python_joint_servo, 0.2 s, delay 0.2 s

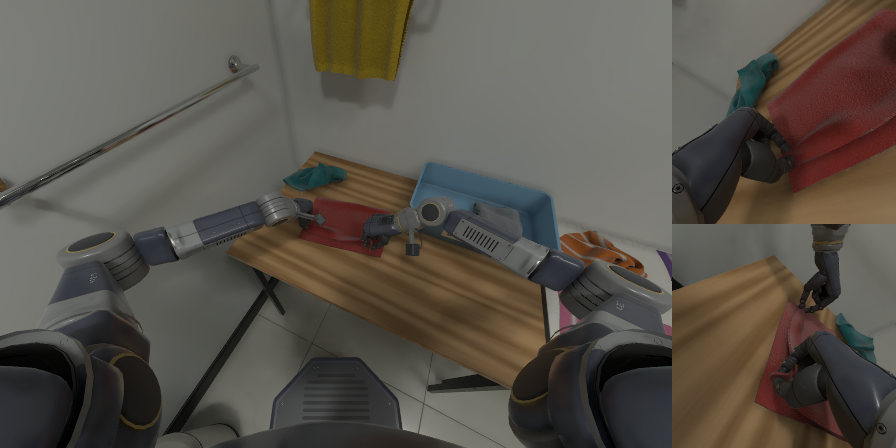R joints 52 66 -99 89 91 -48 -41, 482 -109 27, 2 6 -100, 35 93 7, 0, tips 17 39 123, 17 56 124, 7 45 63, -10 43 56, -22 42 51. L joints 37 68 -99 87 38 -52 51, 567 97 25, 4 -1 -100, -96 27 -4, 0, tips 15 -38 124, 17 -55 124, 7 -45 63, -10 -43 56, -22 -42 51. Torso joints 503. Base. Head 0 52. Camera 109 0 617, 61 0 -79, 0 -100 0
right.servo_j([0.912, 1.144, -1.720, 1.545, 1.594, -0.830, -0.722])
right.gripper.move(0.000)
right.move_thumb(0.017, 0.039, 0.123)
right.move_index(0.017, 0.056, 0.124)
right.move_middle(0.007, 0.045, 0.063)
right.move_ring(-0.010, 0.043, 0.056)
right.move_little(-0.022, 0.042, 0.051)
left.servo_j([0.649, 1.180, -1.734, 1.518, 0.662, -0.899, 0.882])
left.gripper.move(0.000)
left.move_thumb(0.015, -0.038, 0.124)
left.move_index(0.017, -0.055, 0.124)
left.move_middle(0.007, -0.045, 0.063)
left.move_ring(-0.010, -0.043, 0.056)
left.move_little(-0.022, -0.042, 0.051)
torso.move(0.503)
base.move(0.000, 0.000, 0.000)
head.move(0.000, 0.908)

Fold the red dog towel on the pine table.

right.servo_j([0.897, 1.144, -1.699, 1.500, 1.679, -0.889, -0.868])
right.gripper.move(0.001)
right.move_thumb(0.016, 0.038, 0.123)
right.move_index(0.016, 0.057, 0.124)
right.move_middle(0.007, 0.044, 0.066)
right.move_ring(-0.010, 0.041, 0.060)
right.move_little(-0.022, 0.041, 0.053)
left.servo_j([0.656, 1.191, -1.751, 1.531, 0.663, -0.894, 0.898])
left.gripper.move(0.007)
left.move_thumb(0.015, -0.031, 0.125)
left.move_index(0.015, -0.063, 0.126)
left.move_middle(0.006, -0.044, 0.072)
left.move_ring(-0.010, -0.040, 0.064)
left.move_little(-0.021, -0.039, 0.056)
